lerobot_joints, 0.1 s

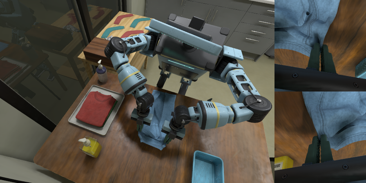R joints 147 19 -123 95 91 -54 -109, 607 -77 92, 37 7 -93, -9 100 5, 5. L joints 136 25 -107 97 78 -68 -101, 603 89 92, 38 -3 -92, -4 100 -5, 5. Torso joints 306. Base. Camera 874 3 871, -53 -22 -82, -43 90 4
{"right_j1.pos": 146.9, "right_j2.pos": 18.9, "right_j3.pos": -122.8, "right_j4.pos": 94.6, "right_j5.pos": 90.5, "right_j6.pos": -53.7, "right_j7.pos": -109.0, "right_grip.pos": 4, "left_j1.pos": 136.0, "left_j2.pos": 24.7, "left_j3.pos": -107.4, "left_j4.pos": 96.6, "left_j5.pos": 78.4, "left_j6.pos": -68.4, "left_j7.pos": -101.4, "left_grip.pos": 5, "t1.pos": 305.8, "forward.pos": 0.0, "left.pos": 0.0, "turn_left.pos": 0.0}

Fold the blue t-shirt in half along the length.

{"right_j1.pos": 148.0, "right_j2.pos": 22.4, "right_j3.pos": -120.2, "right_j4.pos": 102.5, "right_j5.pos": 81.6, "right_j6.pos": -55.5, "right_j7.pos": -100.8, "right_grip.pos": 6, "left_j1.pos": 138.5, "left_j2.pos": 26.2, "left_j3.pos": -107.9, "left_j4.pos": 103.7, "left_j5.pos": 73.4, "left_j6.pos": -69.1, "left_j7.pos": -94.7, "left_grip.pos": 6, "t1.pos": 306.5, "forward.pos": 0.0, "left.pos": 0.0, "turn_left.pos": 0.0}
